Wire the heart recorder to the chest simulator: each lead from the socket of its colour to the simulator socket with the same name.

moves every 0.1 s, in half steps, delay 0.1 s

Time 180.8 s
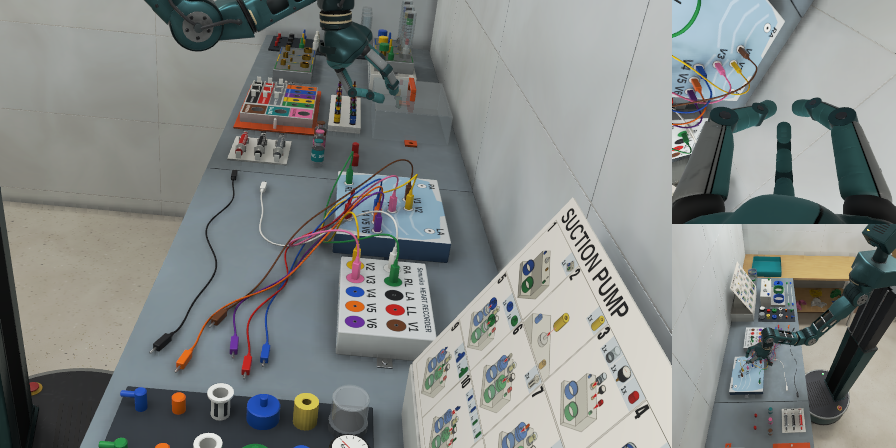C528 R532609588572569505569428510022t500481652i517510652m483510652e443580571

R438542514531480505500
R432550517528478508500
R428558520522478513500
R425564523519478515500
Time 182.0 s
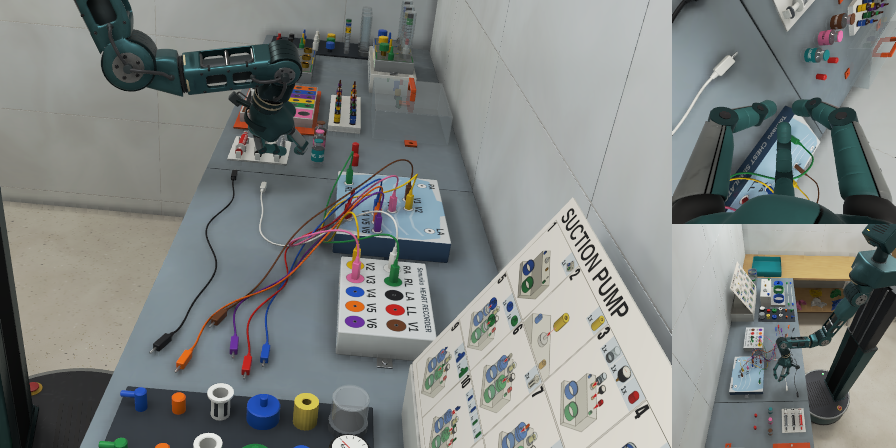C528 R487648602531574559583449521022t500481652i517510652m483510652e419595561

R469552511491484530500
R471550511494486523500
R473546509498490514500
R479540506
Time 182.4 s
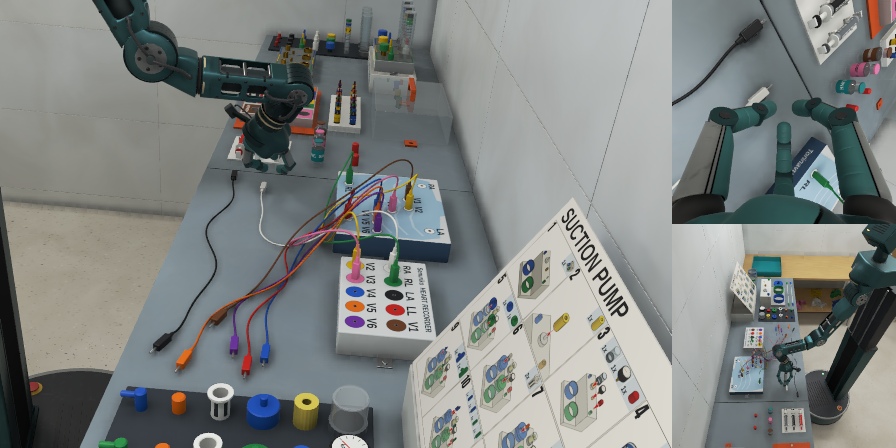C528 R479660605507581559589468533022t500481652i517510652m483510652e428591564

R485530505500498502500
R492516501
hold
hold
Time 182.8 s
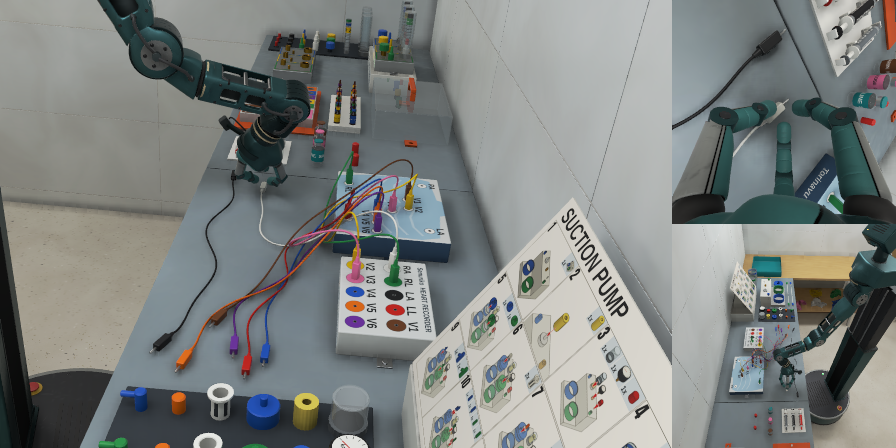C528 R476666606503581559589470535022t500481652i517510652m483510652e429591565

hold
R500508500498502500500
R500516500496502501500
R500520500
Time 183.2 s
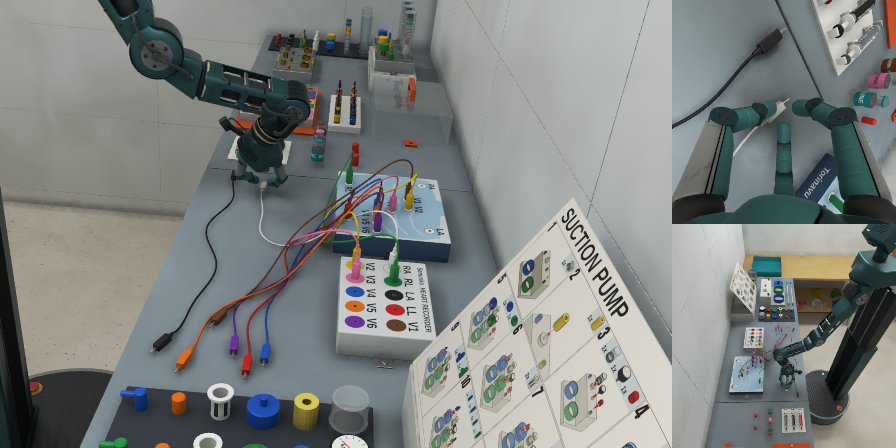C528 R476667605504581558589471535022t500481652i517510652m483510652e429590565

R500520500t500503500i498499500m502499500
R500516498t500505500i496497500m504498500
R500512498t500505500
R500512500500500500500t500504501i495497500m504498501
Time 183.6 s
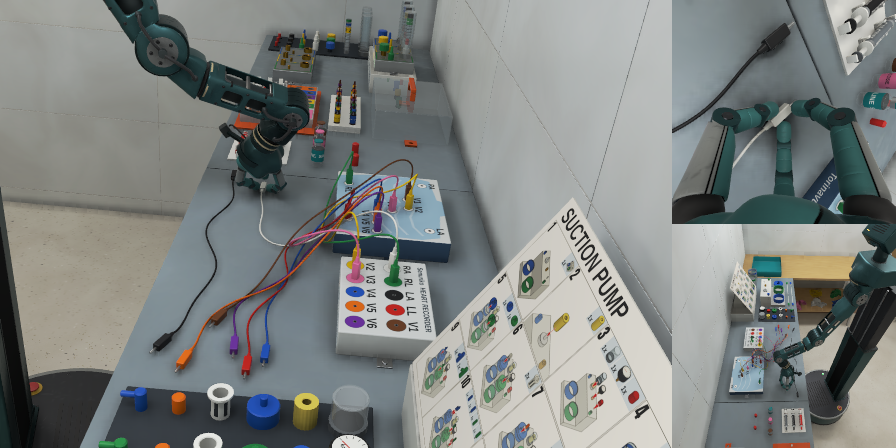C528 R476671605504582558589471535017t500485652i516509653m485509652e432589566

Rt500498501i495497500m499501501
Ri495497500
R498514502t500497500i495497500m498501500
Rt500501500i498499499m501499500
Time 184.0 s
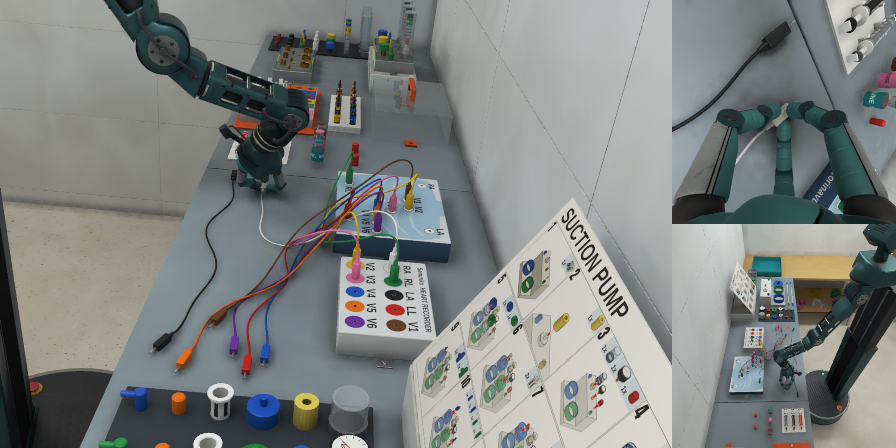C528 R476671605504581558589471535011t500487652i510506653m486508652e433588566

Rt500505498i492496496m507496497
R498508500
R498500500
R498490500
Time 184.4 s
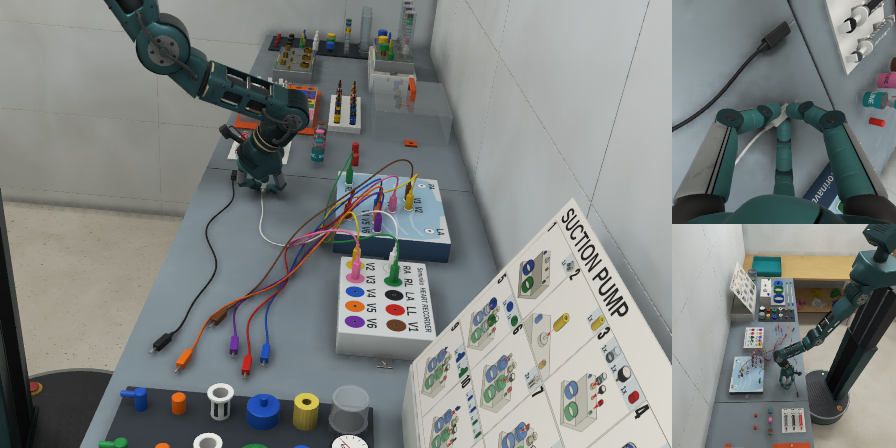C528 R476671605504581558589470535010t500487652i510506653m487508652e432589566

R498478500
R498468500t500507497i497498498m508495496
R498470500t500508497i499499499m510494495
R500480500t500509496i498499499m511493494
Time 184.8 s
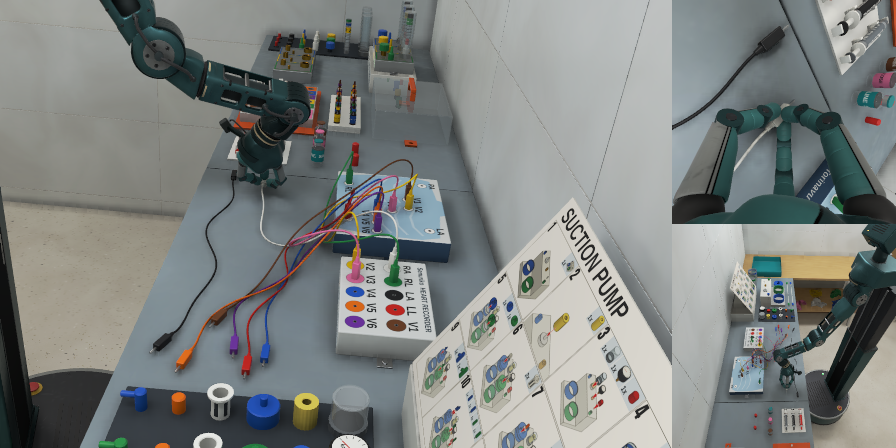C528 R476667605504582558589471535006t500487652i504503650m487508652e429591565

Ri497498498m511492493
Rt500510495m512491493
Rt500511494i496497497m513490492
R500498500t500512493i495497497m514489491
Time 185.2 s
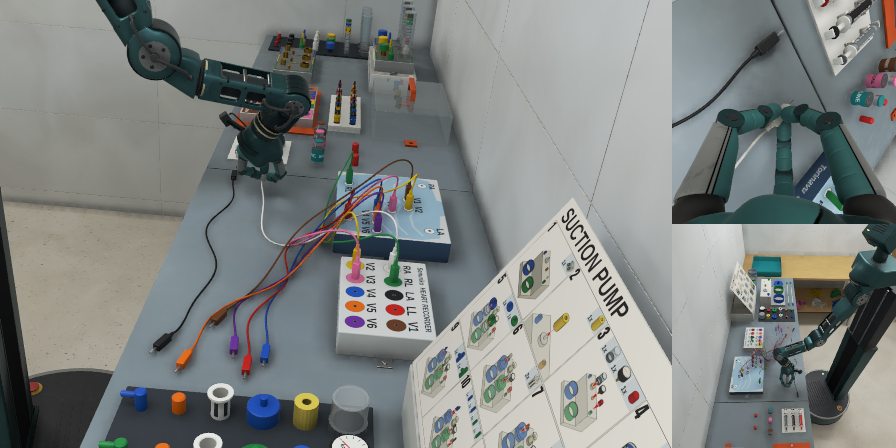C528 R476665605504582558589471535005t500488652i504502650m487507652e428591565

R504486499500498498500t499513493m515488490
R510474498499496494500t499513493i495497497m516487489
R516466499500492486500t499514492i494497497m517486488
R520462499501490480500t499515491i494496496m518486487
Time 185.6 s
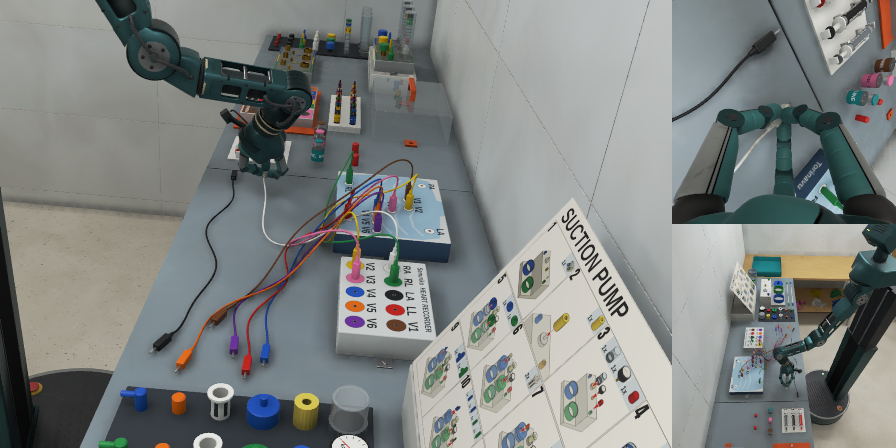C528 R477662605504582557588470537004t500488652i503502649m487507652e428591565

R524458498503488471500t499515492i494497497m518485487
R526452500505486467500t499515492i495497497m517485487
R530448499502484465500t499515491m517484487
R534446498500482465500t499515491m517484487
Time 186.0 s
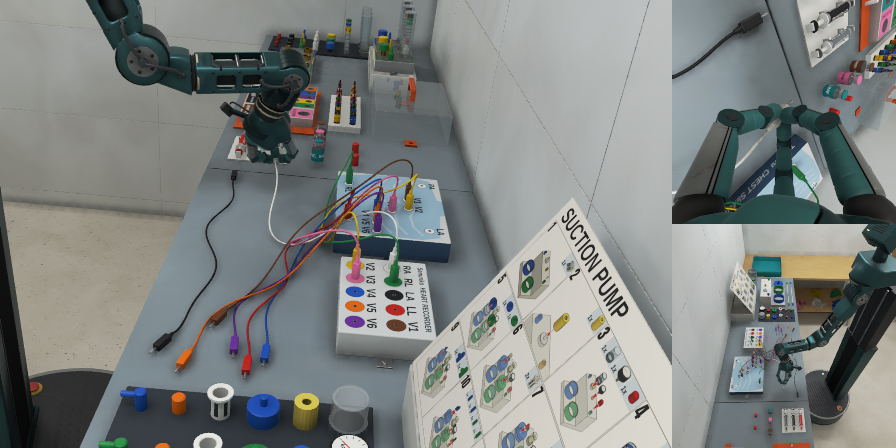C528 R482653605515579560577453543003t500488652i503502649m487507652e423594564

R538446498498480466500t499515491i496498498m517484487
R538446498494480466500t499516491m517483486
R540446499493478469500t499516491i497498498m517483486
R542444499489478469500t499516491i497498499m518483486
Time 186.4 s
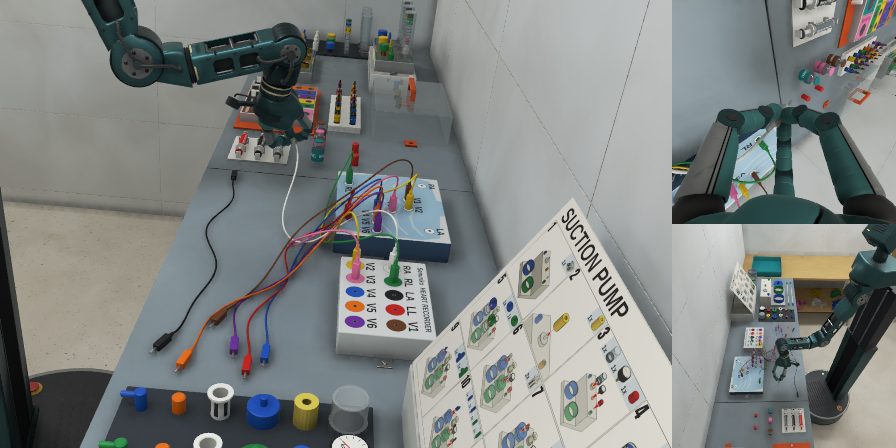C528 R490641605526575561556437554003t500488651i503502649m488507652e421594564

R544442499485478472500t499516491i498499499m518483486
R544442499483478472500t498516491m518482486
R547442500482476475500t498516490m518482485
R549442500478476477500t498517490i499499500m518482485
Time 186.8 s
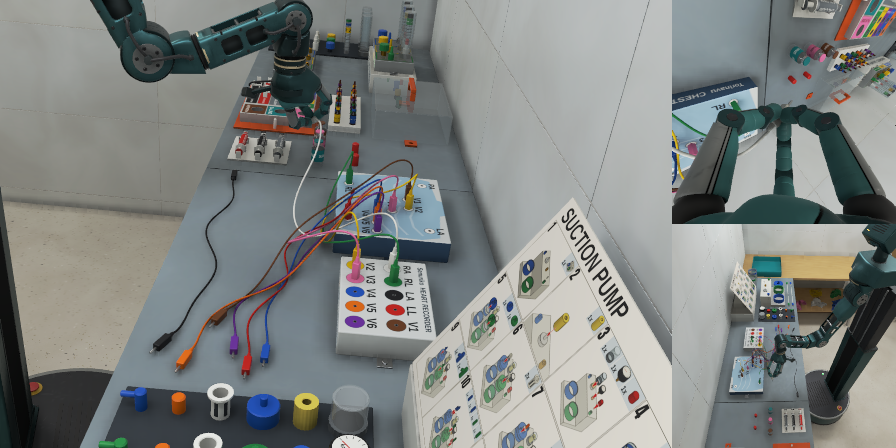C528 R499629604531574559531433568003t500488651i503502649m488507652e426592566

R553440499475478482500t498517490m518482485
R555440499471480485500t498517490m518481485
R559438500469482487500t498517490m518481485
R561438502467482487500t498517490m518481485
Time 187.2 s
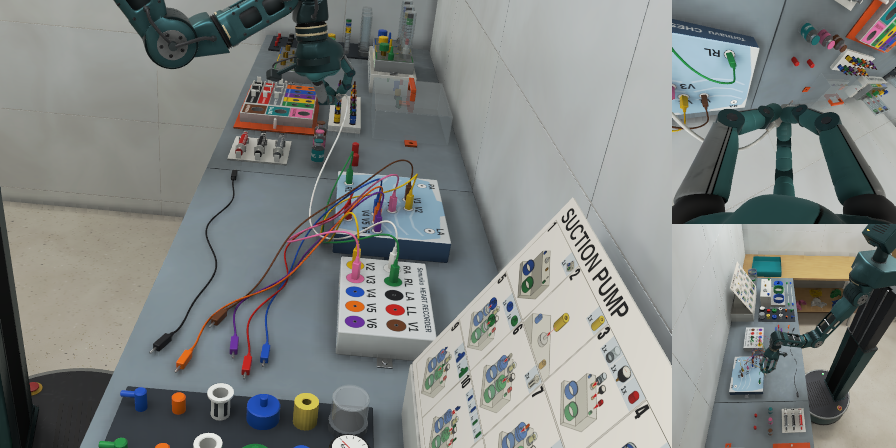C528 R511616604533580550510444582003t500488651i503502650m488507651e436586571

R561440500471480485500t498517490m518481485
R557446501475478482500t498517490m518481485
R554452497474478480500t498517490m518481485
R552454497476476480500t498517490m518481485
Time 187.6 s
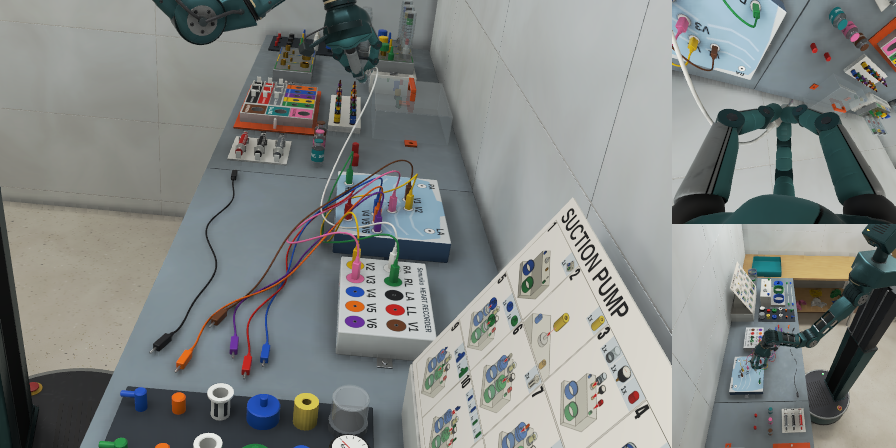C528 R524604604535586538491463592003t500488651i503502650m488507651e446576577

R553456499476476480500t498517490m518481485
R553458499474478480500t498517490m518481485
R553460501472480480500t498517490m518481485
R551464500472480480500t498518489i498499499m519480484
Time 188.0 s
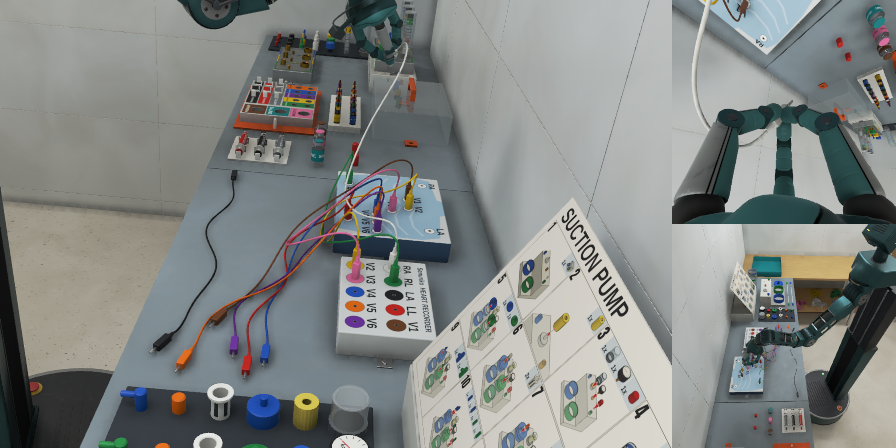C528 R535594603542586529471483594003t500488651i503502650m488507651e451570581

R551468500472480480500t498517490m518481485
R551470500472482480500t498518489m519480484
R549472500470484481500t498518489m519480484
R545478501471484483500t498520487i496498498m522479481
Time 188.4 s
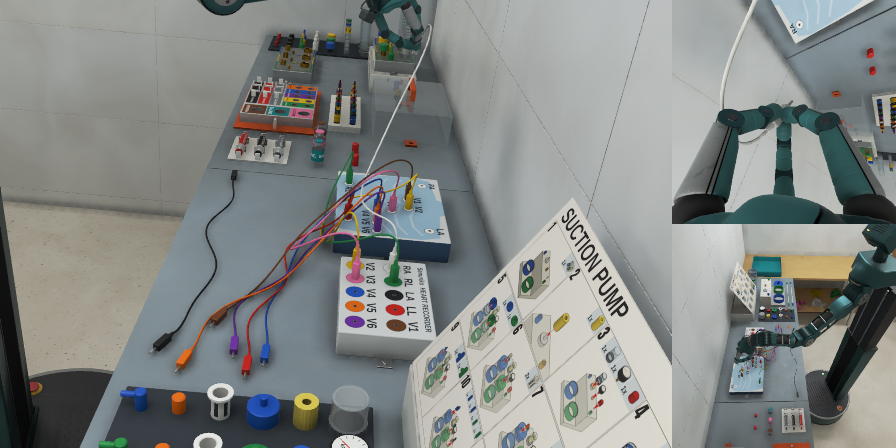C528 R546587603550585517457507590003t500488651i503502650m488507651e454565584

R539484502475488486500t498522486i494497497m524478479
R533490501480492489500t498516490i498499499m518481484
R526494500487494492500t498515491m516482486
R518498499493496495500t498516491m517481485
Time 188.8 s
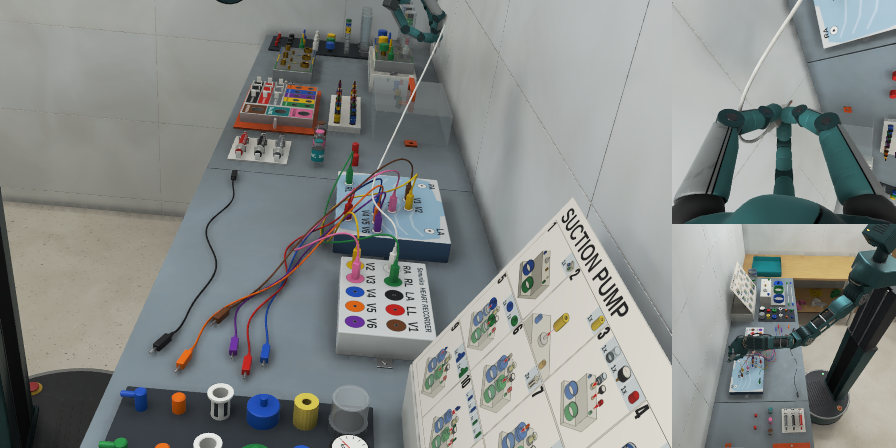C528 R555583602558582507450528582003t500489651i503502650m488507651e456560587

R510500498t498517490m518481485
Rt498517490m518481485
Rt500513493i488493490m518490489
hold
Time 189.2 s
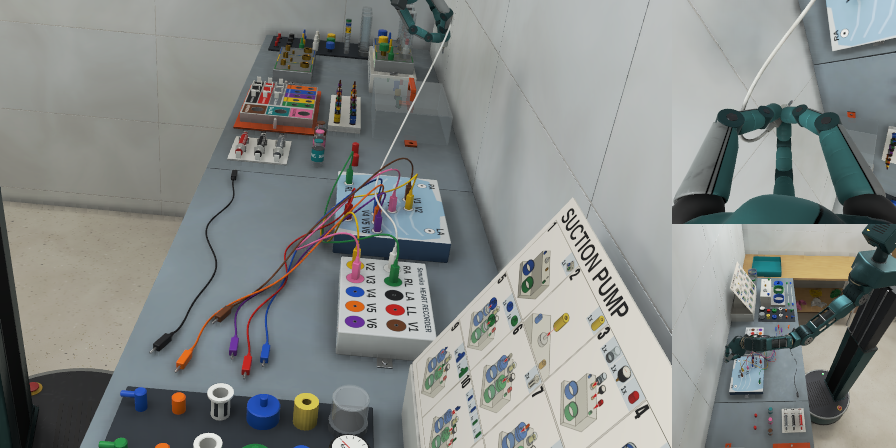C528 R558583602559580505449532580003t500488651i503502650m488507651e457559587

hold
R500504500
R500512500e500512500
R500522500e500522500
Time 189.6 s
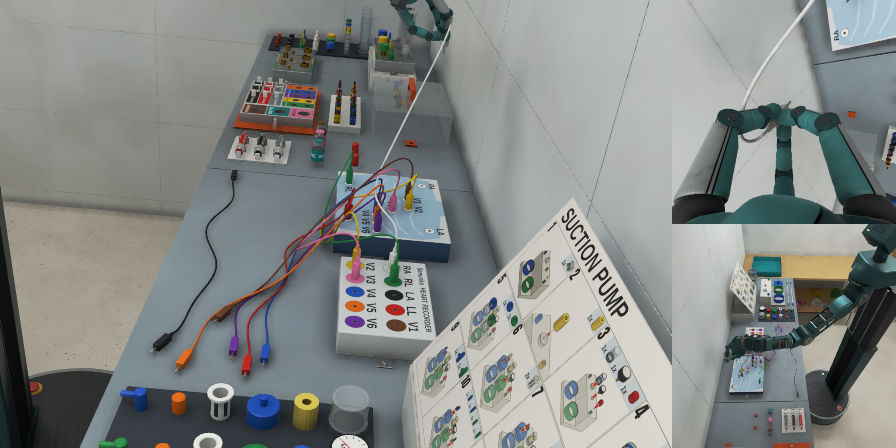C528 R558583602559580505450532580002t500488652i500500647m488507652e457559587

R500530500e500532500
R500536500e500538500
R500544500e500544500
R500552500e498546500
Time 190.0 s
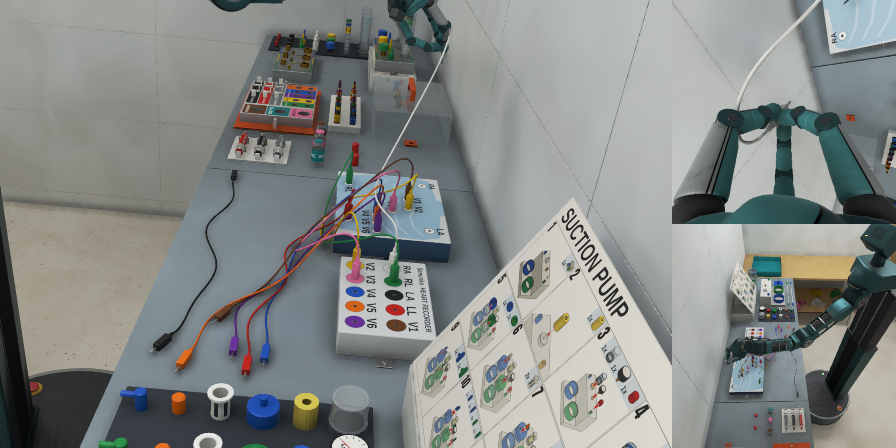C528 R558590602559580505450532580002t500488652i500500647m488507652e457565587

R500552500e498546500
R500548500e498544500
R500540500e500542500
R500538500e500542500
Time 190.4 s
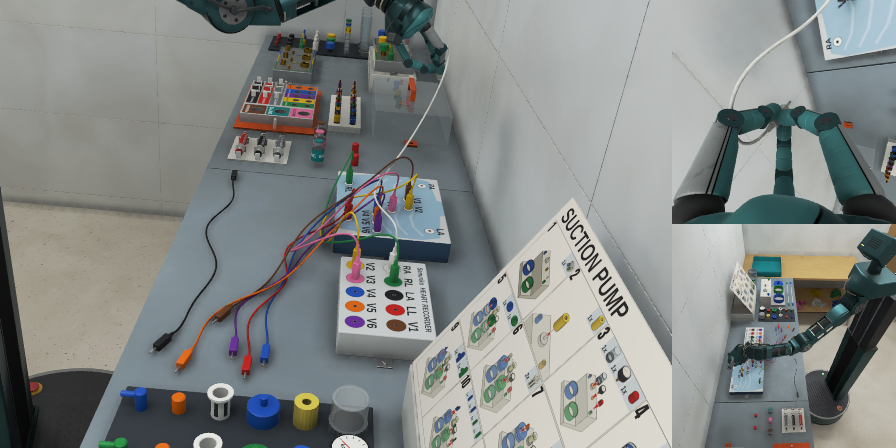C528 R558601602559580505450532580002t500488652i500500647m488507652e456575587

R500540500e500542500
R500544500e500542500
R500542500e500542500
R500542500e500542500
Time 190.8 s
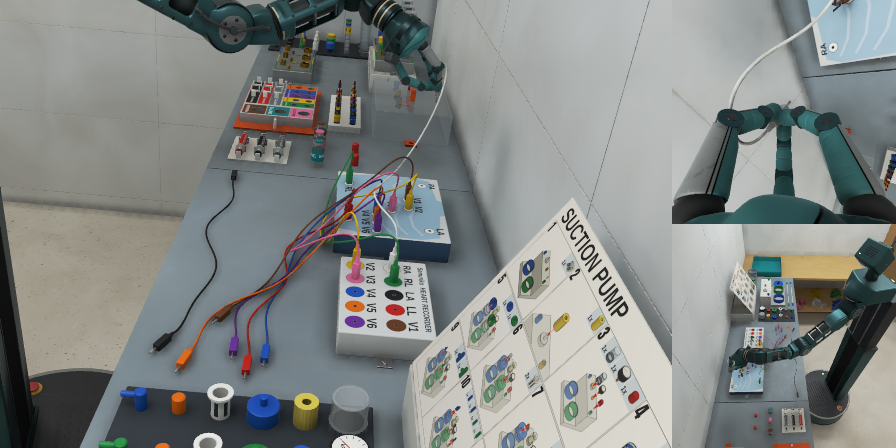C528 R558610602559580505450532580002t500488652i500500647m488507652e456584587

R500540500e500542500
R500542500e500542500
R500542500e500542500
R500540500e500542500
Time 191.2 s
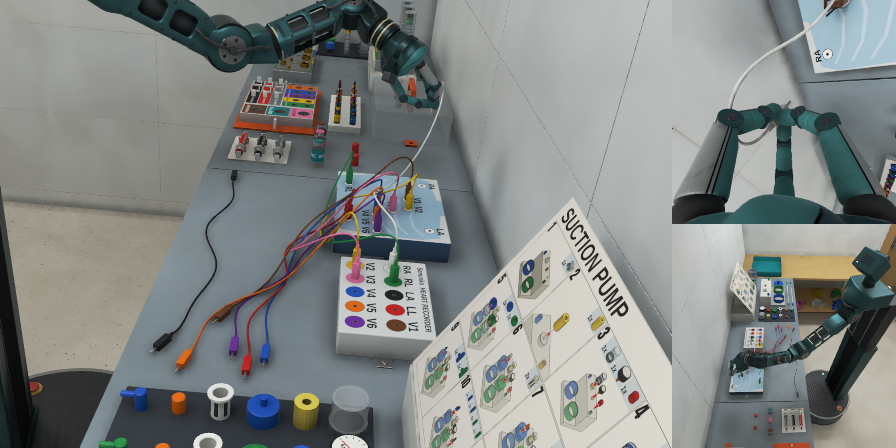C528 R558619602559580505450532580002t500488652i500500647m488507652e456593587

R500540500e500542500
R500542500e500542500
R500542500e500542500
R500542500e500542500
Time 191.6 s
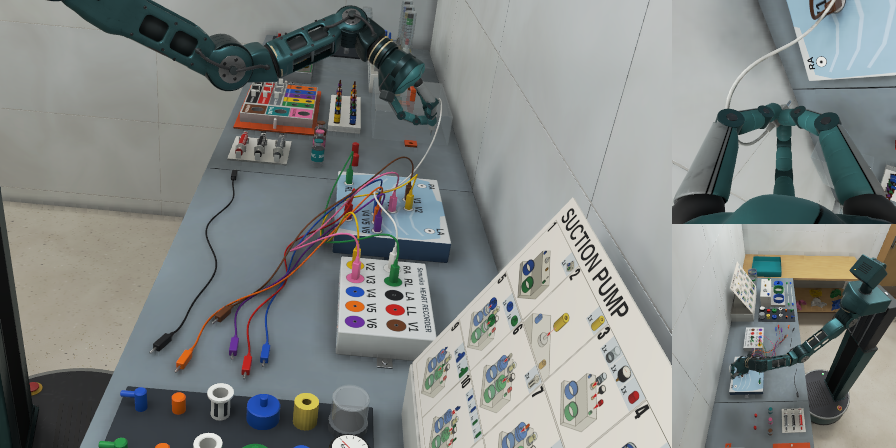C528 R558628602559580505450532580002t500488652i500500647m488507652e456602587

R500540500e500542500
R500542500e500544500
R500542500e500544500
R500546500e500544500
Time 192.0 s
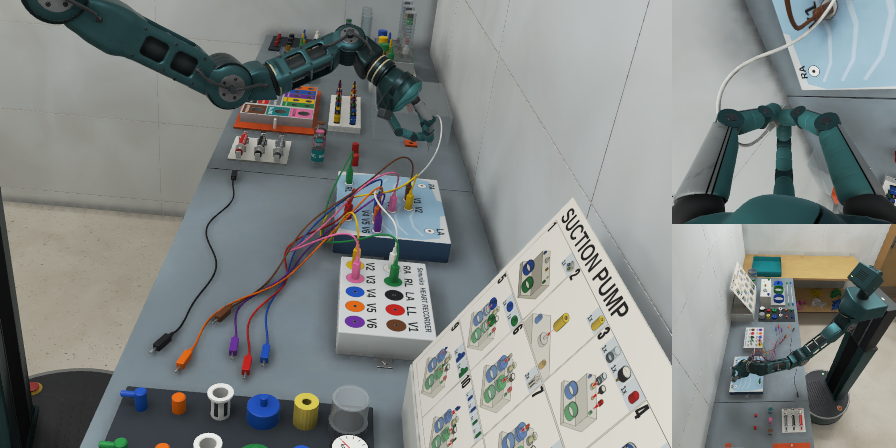C528 R558637602559580505450532580002t500488652i500500647m488507652e456611587

R500544500e500544500
R498542500e500544500
R500540500e500542500
R500538500e500542500
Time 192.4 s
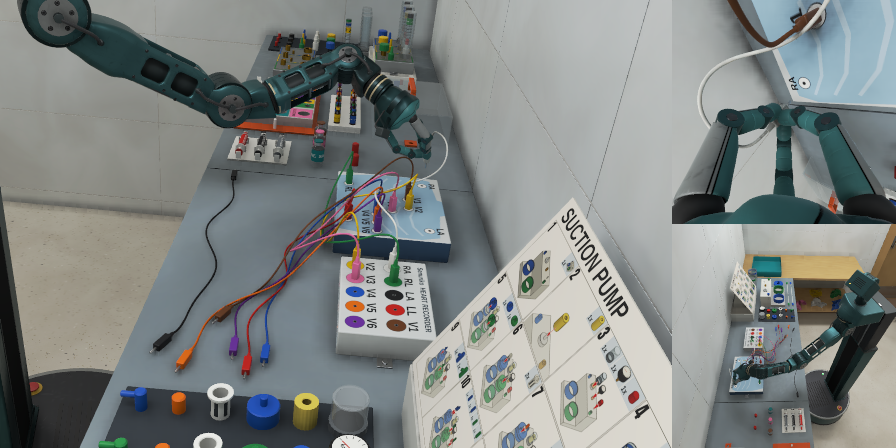C528 R558646602559580505450532580002t500488652i500500647m488507652e456621587

R500528498e502538500
R500518500e500526500
R500510500
hold
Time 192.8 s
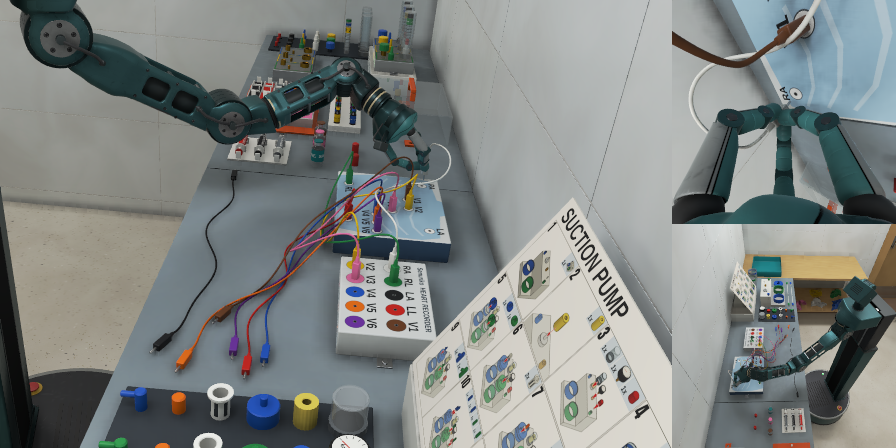C528 R558652602559580505450532580002t500488652i500500647m488507652e457628587

hold
hold
hold
R500504498500502502500
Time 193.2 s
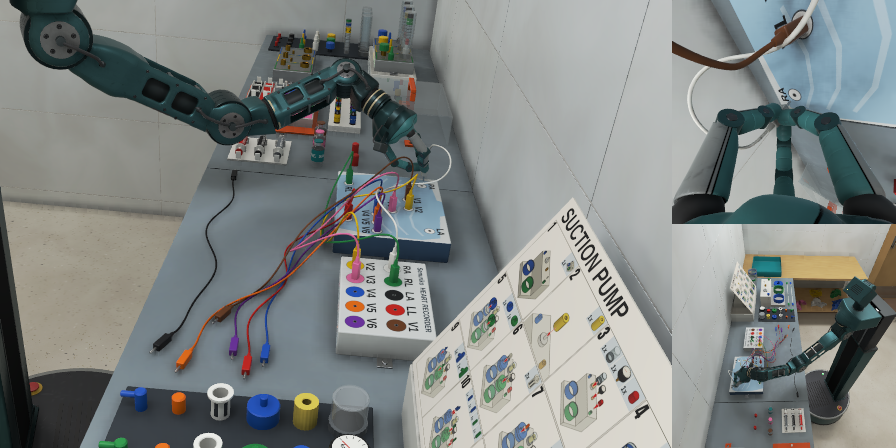C528 R558653602559580505450532580002t500488652i500500647m488507652e457628587

R498506498499502504500
R500506498497502505500
R500508498497502505500i491495494
R500508498
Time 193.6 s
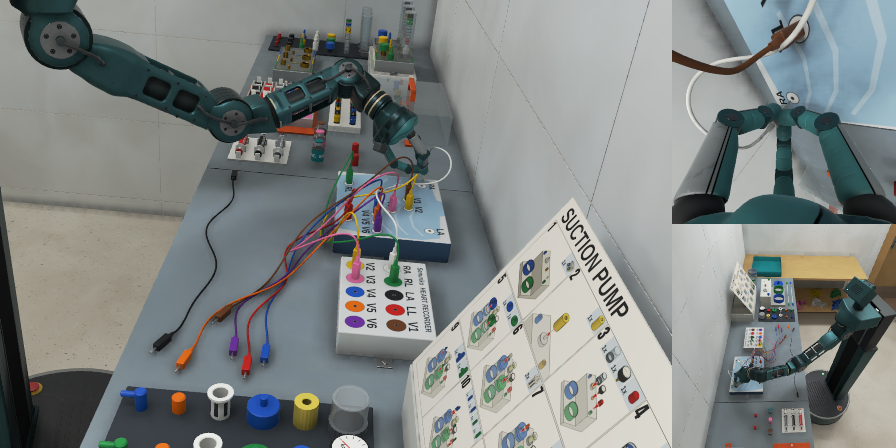C528 R558654602557582503450532581002t500488652i500500647m488507652e457627587

R500506500
R500508500
R500508500
R500508500
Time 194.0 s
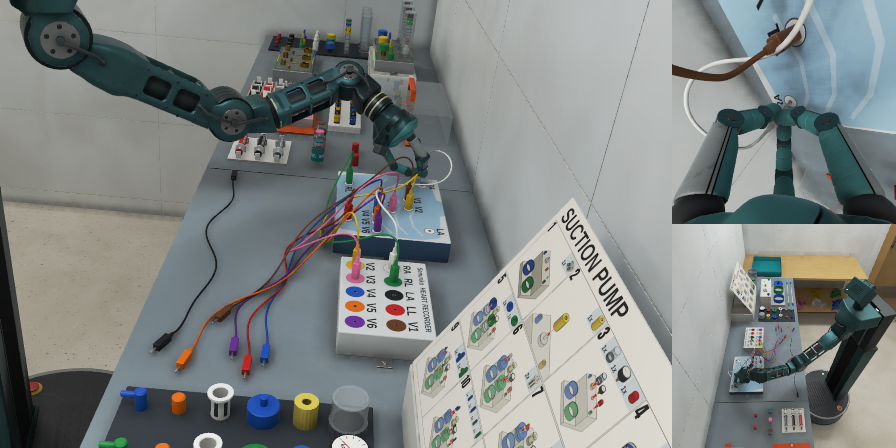C528 R558656602556583503450532581001t500488652i500500647m488507652e457627587

R500510500
hold
Rt500516491i489494492m520488487
Rt500518490i487493490m523487485
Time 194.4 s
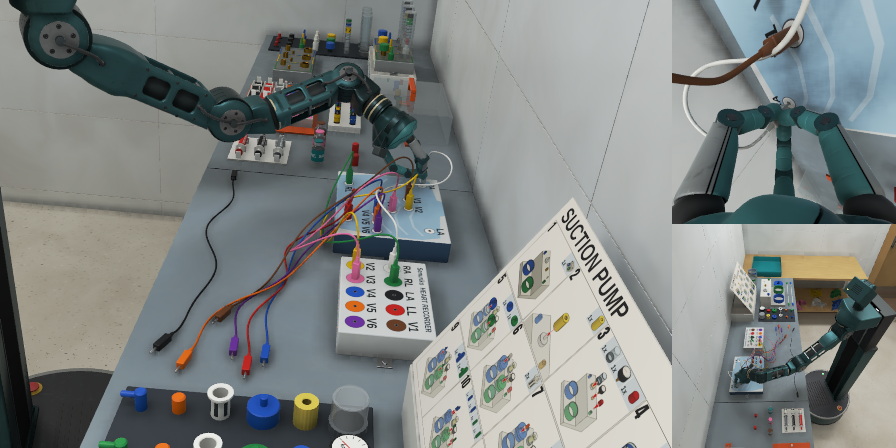C528 R558656602557582503450532581001t500488652i500500647m488507652e457627587

Rt500520488i485491488m525485482
R500506500
R500510500
R502514500
R502516500
R502518500
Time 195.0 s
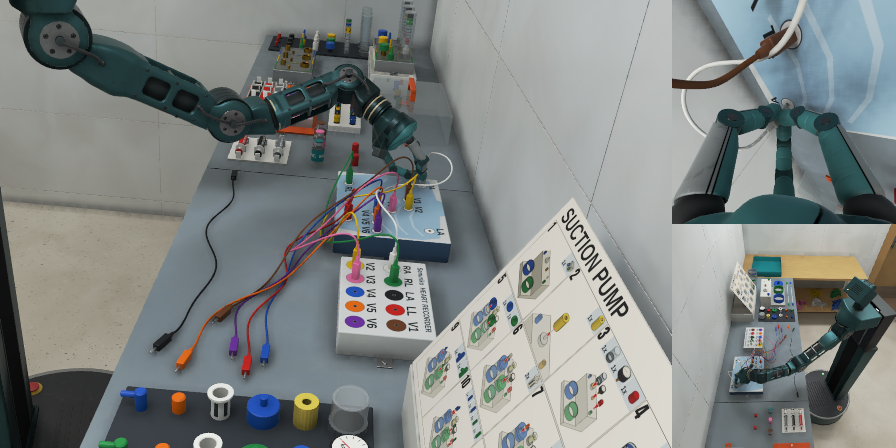C528 R558657602557582503450532581001t500488652i500500647m488507651e457627587

R502522500
R504524499
R504528499
R504526499
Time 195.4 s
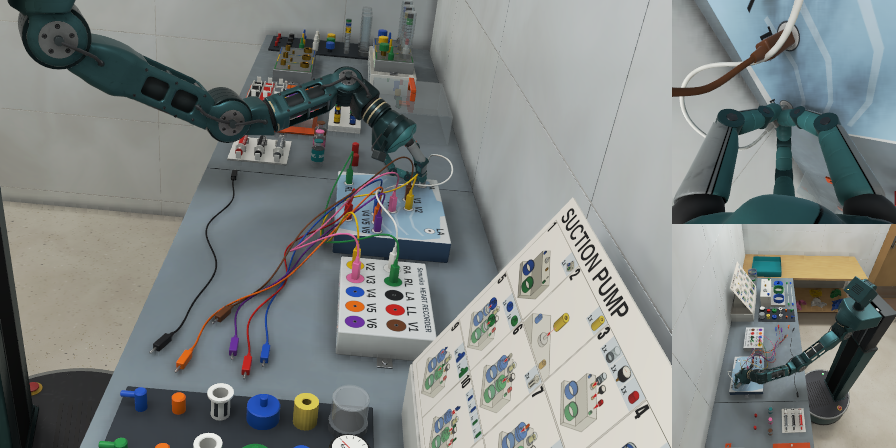C528 R558659602557582503450532581001t500488651i500500646m488507651e457627587

hold
hold
R504518499
R502512500t500515492i489494493m519489488
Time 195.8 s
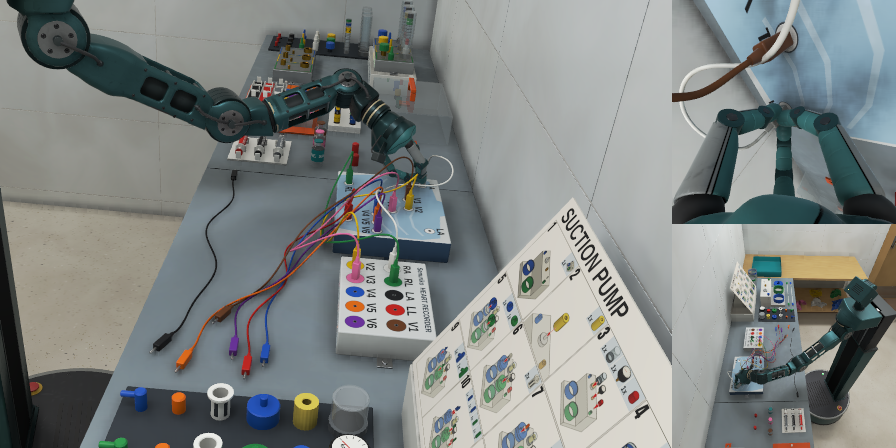C528 R558659602558582503450532581001t500488651i499500646m488507651e457628587

R502506500t500505498i496498498m507496497
R500502500t500499500i501500500m499500500
R500502500t500499500
Rt500499499i502501499m499501499
